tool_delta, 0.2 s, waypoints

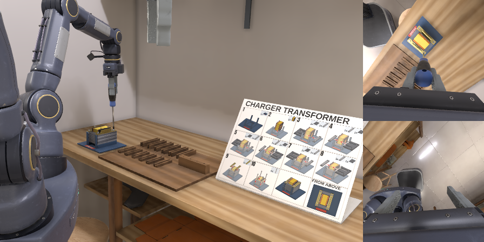R -40 12 615, 0 100 0, 20 0 -98, 110. L -277 255 1473, 3 100 0, 9 0 100, 31. Base. Camera 493, 1 25 97, 100 -3 0

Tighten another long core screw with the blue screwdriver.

R500500500500500500500 L500499503501500545491 B500500500
